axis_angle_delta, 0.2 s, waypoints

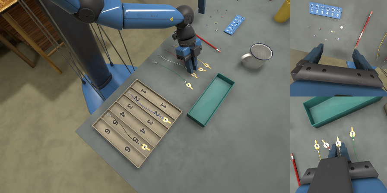R 514 126 30, 47 -13 -87, -26 -96 0, 16. L 406 418 120, 22 11 -97, -4 -99 -12, 94. Camera 598 -304 625, -26 31 -91, 80 59 -3

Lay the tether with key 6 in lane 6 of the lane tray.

right position: 0.2 0.0 -1.1; rotation: 0.51 -0.41 0.76 0.1
left position: 0.0 0.0 0.0
